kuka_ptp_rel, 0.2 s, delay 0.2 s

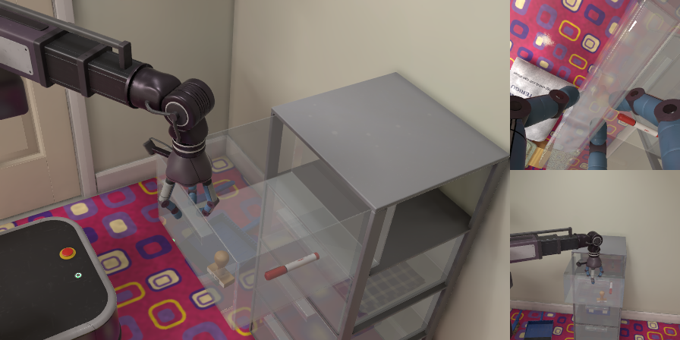R joints 59 71 71 0 -90 -60, 349 -502 186, 1 0 -100, 100 1 1, 30, tips 0 -26 146, 17 14 145, -17 14 145. Torso joints 617. Camera -44 -1296 1031, 43 64 -64, 86 -51 7

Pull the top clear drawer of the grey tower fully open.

PTP_REL {A1 -0.20, A2 0.3, A3 0.3, A4 -0.02, A5 -0.02, A6 0.19}
GRIP(32.0)
SET_thumb({thumb_x 0.0, thumb_y -4.8, thumb_z 0.9})
SET_index({index_x 1.9, index_y 4.5, index_z 1.1})
SET_middle({middle_x -2.0, middle_y 3.6, middle_z 1.1})
